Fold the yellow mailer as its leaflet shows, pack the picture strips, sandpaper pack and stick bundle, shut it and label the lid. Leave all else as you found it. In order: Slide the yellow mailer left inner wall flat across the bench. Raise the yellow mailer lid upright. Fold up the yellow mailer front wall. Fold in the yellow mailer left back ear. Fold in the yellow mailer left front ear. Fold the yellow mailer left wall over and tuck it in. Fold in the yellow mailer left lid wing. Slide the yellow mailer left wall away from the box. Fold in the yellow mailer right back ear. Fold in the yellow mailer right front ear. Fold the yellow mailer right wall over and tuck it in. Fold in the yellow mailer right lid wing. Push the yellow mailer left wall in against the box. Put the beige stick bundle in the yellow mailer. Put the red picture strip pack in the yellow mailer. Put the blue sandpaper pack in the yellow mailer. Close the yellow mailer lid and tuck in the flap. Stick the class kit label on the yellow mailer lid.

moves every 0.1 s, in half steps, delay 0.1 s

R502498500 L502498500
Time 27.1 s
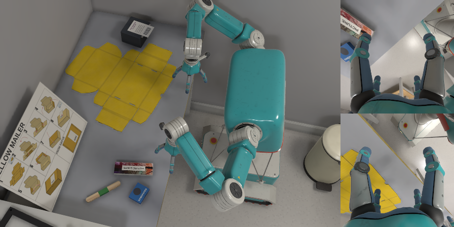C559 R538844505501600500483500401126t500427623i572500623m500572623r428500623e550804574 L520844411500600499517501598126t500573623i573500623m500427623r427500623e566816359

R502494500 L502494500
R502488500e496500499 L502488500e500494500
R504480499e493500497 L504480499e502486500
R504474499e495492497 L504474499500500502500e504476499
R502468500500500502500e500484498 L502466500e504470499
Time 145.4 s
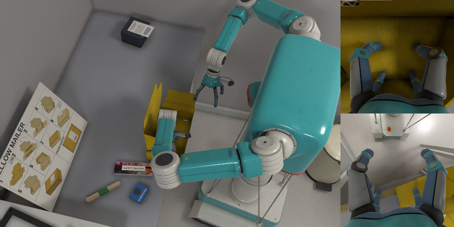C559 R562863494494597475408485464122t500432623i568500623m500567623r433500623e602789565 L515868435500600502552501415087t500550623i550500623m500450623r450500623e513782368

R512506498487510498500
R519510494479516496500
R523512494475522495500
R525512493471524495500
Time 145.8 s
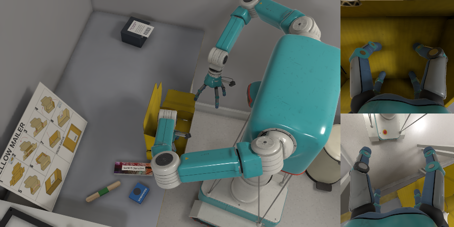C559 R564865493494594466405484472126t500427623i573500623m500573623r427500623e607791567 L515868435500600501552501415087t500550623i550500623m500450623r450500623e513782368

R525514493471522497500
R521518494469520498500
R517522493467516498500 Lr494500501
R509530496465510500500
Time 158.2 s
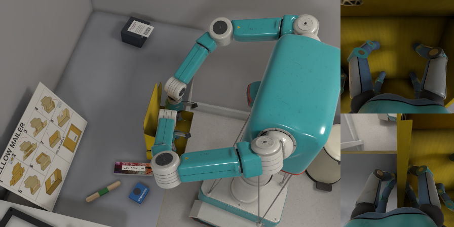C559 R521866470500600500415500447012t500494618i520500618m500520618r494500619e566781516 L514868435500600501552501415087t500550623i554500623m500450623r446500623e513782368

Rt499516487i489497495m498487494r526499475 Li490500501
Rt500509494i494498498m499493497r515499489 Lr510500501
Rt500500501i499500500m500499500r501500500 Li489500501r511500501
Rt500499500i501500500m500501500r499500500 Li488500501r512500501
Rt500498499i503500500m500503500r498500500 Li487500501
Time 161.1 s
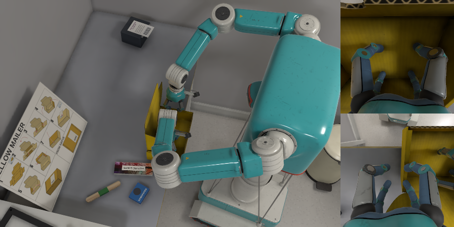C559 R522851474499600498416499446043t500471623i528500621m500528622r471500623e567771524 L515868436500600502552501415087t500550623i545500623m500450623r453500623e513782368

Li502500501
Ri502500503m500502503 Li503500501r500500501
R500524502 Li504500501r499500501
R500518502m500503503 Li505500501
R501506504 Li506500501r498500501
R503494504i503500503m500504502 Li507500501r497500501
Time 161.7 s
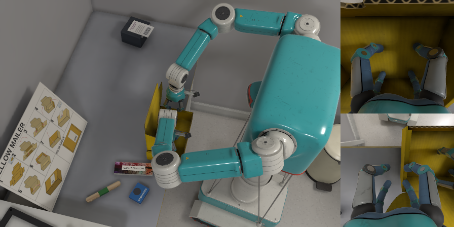C559 R522850474499600498416498446042t500471623i527500622m500527623r471500623e567771524 L515868436500600502552501415087t500550623i546500623m500450623r453500623e513783369

R502482502i504500503m500505502 Li507500501r496500501
R498478502500496500500t500492500i511500501m500512501r492500500 Li508500502r495500501
R496486509495490505500t500484500i516500499m500516499r484500500 Lr494500502
R495494519489484508500t500481500i518500498m500518498r480500500 Li509500501r493500501
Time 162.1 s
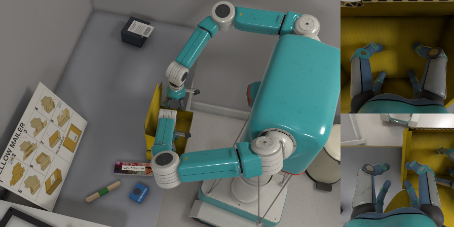C559 R522847474499600498417498444054t500467623i534500625m500535625r468500623e567769525 L514868436500600501552501415087t500550623i547500623m500450623r454500623e513782368

R495498529484478511500 Li510500501r492500501
R494498534482472514500m500507499 Li511500501r491500501
R494496532482470514500 Lr490500501
R492496532480472514500r499500500e530510551 Li512500500
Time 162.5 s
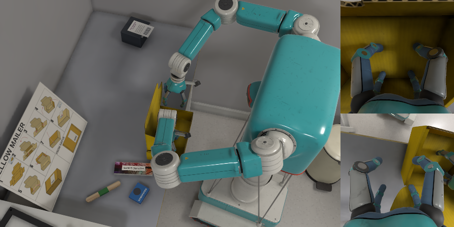C559 R521847480492599486429484432085t500451623i549500624m500549623r451500623e571770536 L514868436500600501552501415087t500550623i546500623m500450623r454500623e513782368

R492498532480472514500e529512545 Li513500500r489500500
R492498532480470514500 Li514500500r488500500
R494498532480470514500 Li515500500r487500500
R494498534482472514500 Lr487500500
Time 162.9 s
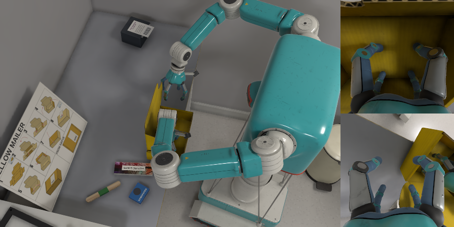C559 R519847487487594469448467422085t500451623i550500623m500549623r450500623e578773546 L514868436500600501552501415087t500550623i547500623m500450623r453500623e513782368

R492496534482472514500 Li516500500r486500500
R492496532480472514500 Li517500499
R492498532480472514500 Li518500499r487500499
R485500529484474513500
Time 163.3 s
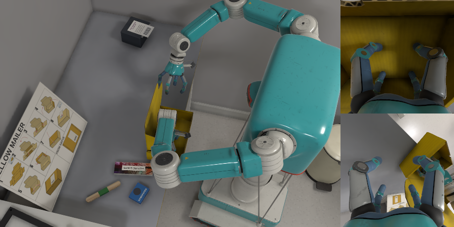C559 R518846494486587452469450419085t500451623i550500623m500550623r450500623e584779553 L514868436500600502552501415087t500550623i550500623m500450623r449500623e513782368

R474500523490480510500
R463498517493488505500 Lr493500500
R450500514 Li510500499r495500500
R450500505498498500500 Li507500500r496500501
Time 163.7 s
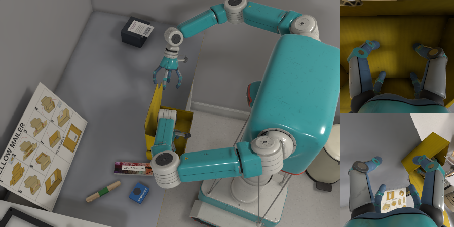C559 R511846499487582444482443420085t500451623i550500623m500550623r450500623e585785552 L514868436500600502552501415087t500550623i556500623m500450623r444500623e513782368

R464498493 Li506500500r498500501
R482500481 Lt500496500i493500501m500507500r507500501
R496498468 Lt500488500i479500500m500518499r519500500
R512498465e501492504 Lt500481498i467500497m500529495r531500497
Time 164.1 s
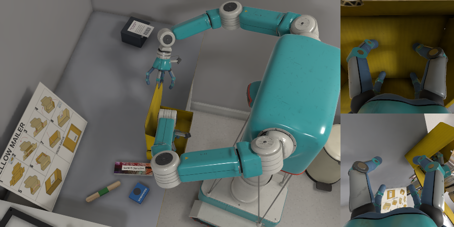C559 R505846495487581443482442420085t500451623i550500623m500550623r450500623e579786544 L514868436500600502552501415080t500547623i557500623m500454623r445500623e513782368

R531498472 Lt500481497i464500496m500528494r534500495
R546500475 Lt500491499i473500497m500511498r525500497
R553502468 Lt500517502i510500502m500477504r487500502
R545500457 Lt500523503i521500503m500472505r476500503
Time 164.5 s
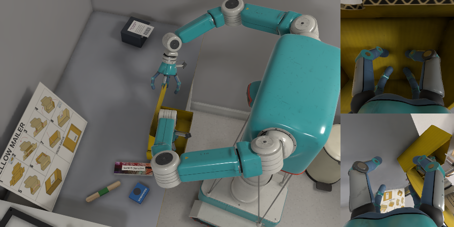C559 R512846490487582444482442420084t500451623i550500623m500549623r450500623e582785548 L515868436501600501552500415041t500531620i531500620m500476619r473500620e513783369

R531498447 Lt500526503i527500503m500475503r473500503
R509496441m500505500 Lt500519500i525500501m500479501r477500501
R487492439m500507500 Lt500511499i523500500m500482500r480500500
R465492445m500508500e463496452 Lt500498500i522500499m500486499r483500499
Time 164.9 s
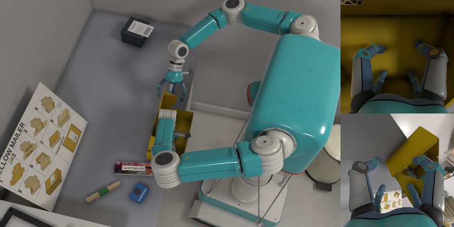C559 R517846480487582444482442420080t500451623i550500623m500544623r450500623e583785549 L514868436500600502552501415092t500557623i544500623m500452623r452500623e513782368

R446494453m500510500 Lt500492500i522500498
R443498466m500510500 Li522500498m500503500
R452500483m500509500 Lm500507501r495500500
R469500496m500507500 Lt500496501i513500499r498500501
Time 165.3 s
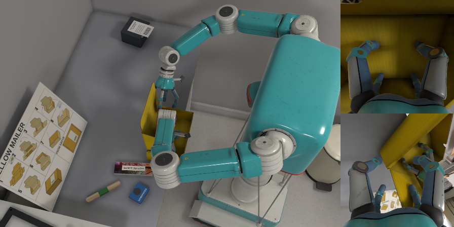C559 R507846471488581443483442420086t500451623i550500623m500550623r450500623e575785537 L514868435500600501552501415098t500554623i559500622m500443622r441500622e513782368

R484498499 Lt500495501i496500501m500509501r501500501
Lt500494501i486500502m500510501r507500501
R496498499m500503500 Li485500502m500511502r509500501
Rm500502500 Lt500493500i487500501m500513501r510500500
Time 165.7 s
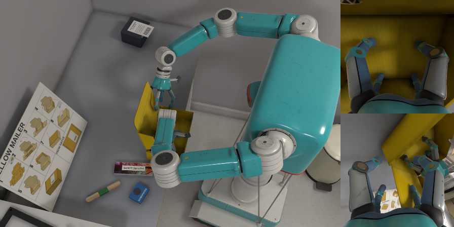C559 R504846471487581443483442420088t500451623i550500623m500553623r450500623e573786533 L514868436500600501552500414097t500554623i560500622m500443622r441500623e513782369

R496498499m500501500 Lt500492500i487500501m500513501r511500500
R504498501 Li487500501m500514501r511500501
R518498507m500500499 Lt500493501i487500501m500513501r509500501
R536498516 Li487500501m500513501r509500501
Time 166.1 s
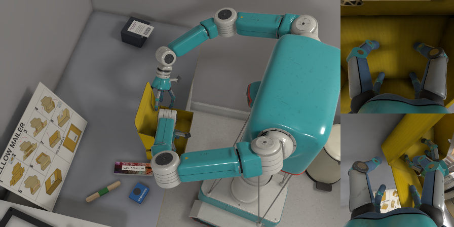C559 R505846471487581443483442420089t500451623i550500623m500553623r450500623e573786533 L514868436500600501552501415090t500551623i555500622m500447623r446500623e513782369

R550498525m500498500 L503518493t500493500r510500500
R549498534 Li489500500m500511500
R536498540m500498501e529492545 Lr508500500
R520498543m500498500e523490534 Lt500495500
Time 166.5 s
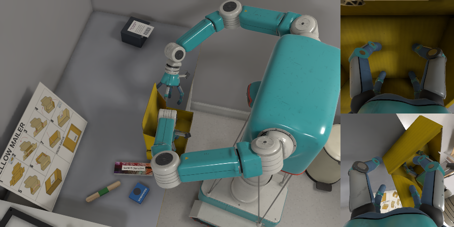C559 R515845477487582444482442420087t500451623i550500623m500551623r450500623e579785544 L514868436500600502552501415083t500548623i550500623m500451623r451500622e513782368

R510498541 Lt500496500i492500501
R503500528 Li493500501m500508500r505500501
R500498512 Lt500497500m500507500
Lt500499500i494500501m500505500
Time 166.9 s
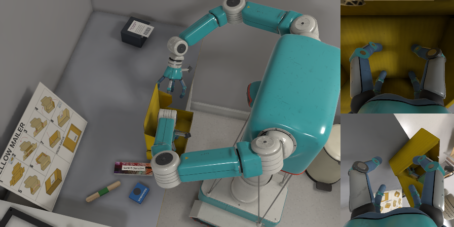C559 R517845485487582444482442420086t500451623i550500623m500550623r450500623e583784550 L514868436500600502552501415078t500546623i548500623m500454623r451500623e513782368

Lt500500501
Lt500501501m500501501r504500502
Lt500502501i495500502m500500501
Lt500503500m500499501
Lt500504500i496500501m500498501r503500501
Lm500496501
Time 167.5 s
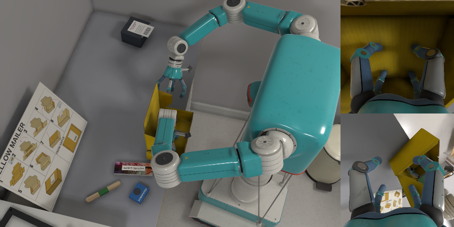C559 R517845485487582444482442420085t500451623i550500623m500550623r450500623e583784550 L514868436500600502552501415079t500548624i548500623m500456624r451500623e513782369

R503498504502502500500 L502516491t500502500i497500501m500495500
R512498510506508497500 L502508491m500494500r502500501
R524494518509516492500 L502498491m500493500
R538492528512524490500 L505490493i498500500r501500500
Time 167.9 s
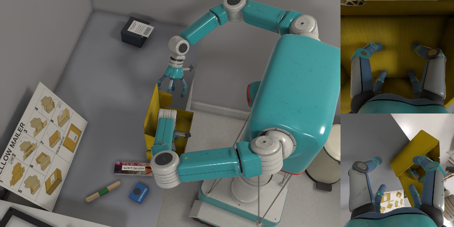C559 R518845486486583446478445420085t500451623i550500623m500550623r450500623e584783552 L514868436500600501552501415085t500550623i548500624m500452624r452500624e513782368

R547490532514528487500 L505480495t500492499i493500499m500508499r507500499e496482499
R551488533516530487500 L507470497499498504500t500488500i489500499m500510499r510500499
R549488535516530487500 L513456492497496507500t500489500i495500500m500511500r510500500
R549490534515532485500 L523434483498494509500t500495500i495500500m500505500r505500500
